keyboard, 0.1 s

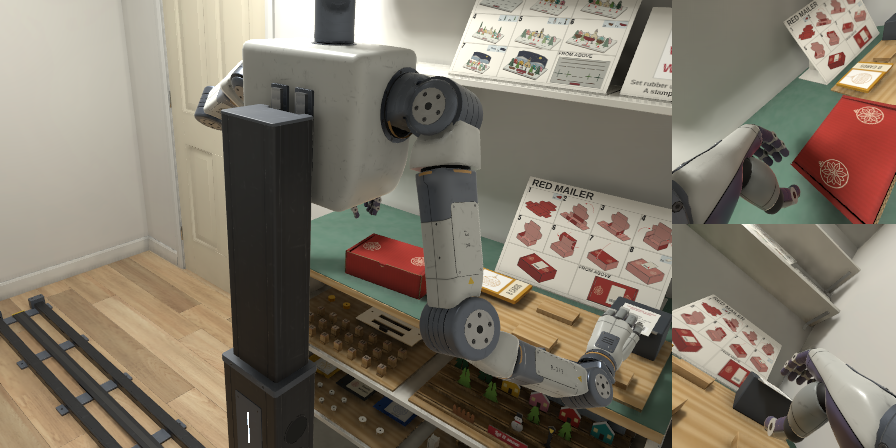R 611 642 936, 57 49 66, 33 -87 36, 62, tips 15 8 124, 21 86 125, 4 85 125, -13 86 122, -28 88 109. L 107 576 1430, 9 98 -15, -87 0 -50, 42, tips 15 -18 124, 21 -75 125, 4 -75 126, -13 -76 121, -28 -78 109. Base. Camera 1590, 1 40 92, 100 -4 0

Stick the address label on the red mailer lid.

R> d1 s1 x1
